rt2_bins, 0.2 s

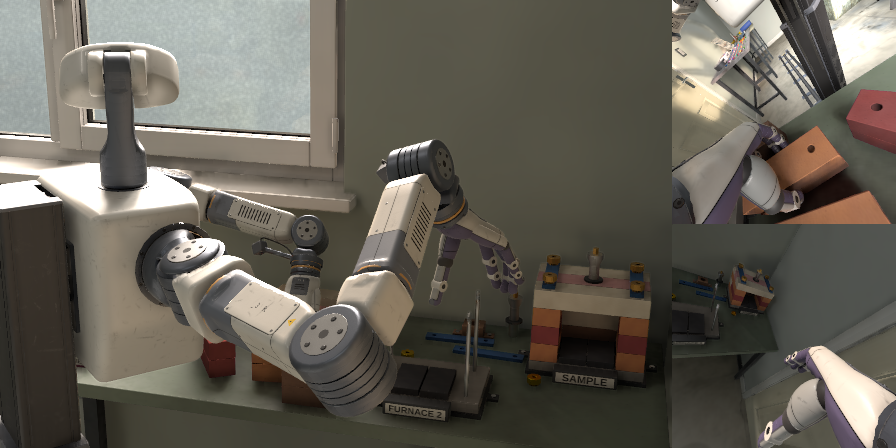R 420 -381 373, 0 0 -100, 100 0 0, 96, tips 15 -12 123, 21 106 124, 4 106 125, -13 107 122, -28 104 102. L 434 168 71, 0 1 -100, 67 74 0, 62, tips 15 -8 124, 23 -85 125, 6 -85 126, -10 -40 66, -22 -39 59. Base. Camera -459 -1431 896, 50 81 -30, 85 -53 0

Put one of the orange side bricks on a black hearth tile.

0 128 128 128 128 128 128 0 128 128 128 128 128 128 128 128 128 128 128 128 128 128 128 128 128 127 128 128 128 91 128 128 128 128 128 128 128 128 128 128 128 128 128 128 128 128 128 128
